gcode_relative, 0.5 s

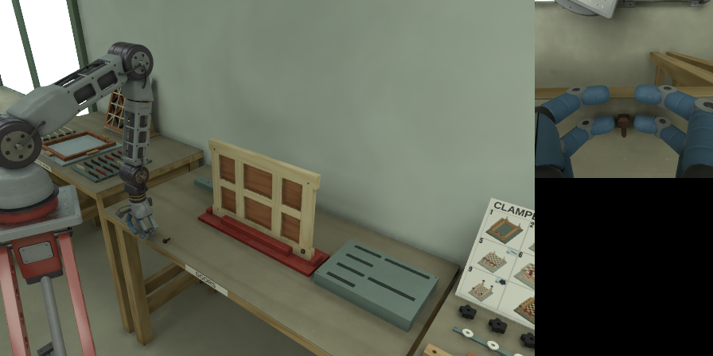R 312 -314 2, 0 1 -100, 91 41 0, 23, tips 19 -21 130, 18 18 130, -18 18 131, -18 -18 130. Base. Camera -993 -146 872, 79 -42 -45, -46 -89 1

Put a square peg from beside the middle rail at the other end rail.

G91 G1 X0.1 Y-0.2 Z-3.9 A0.0 B0.0 C0.0 S7.5
M100 (thumb) 0.0 6.2 0.1
M100 (index) 0.0 -7.2 0.1
M100 (middle) 0.0 -4.0 0.0
M100 (ring) 0.0 4.1 0.0
